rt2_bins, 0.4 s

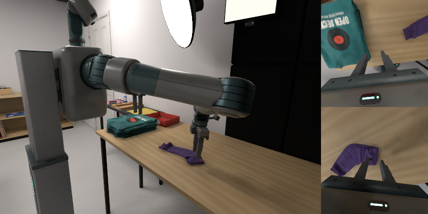R 496 -335 72, 10 15 -98, -54 -82 -18, 42. L 465 160 198, 0 0 -100, 0 -100 0, 51. Base. Camera -214 -867 512, 64 74 -22, 76 -65 0

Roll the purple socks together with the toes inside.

0 129 130 107 139 122 128 172 128 128 128 128 128 128 154 128 128 128
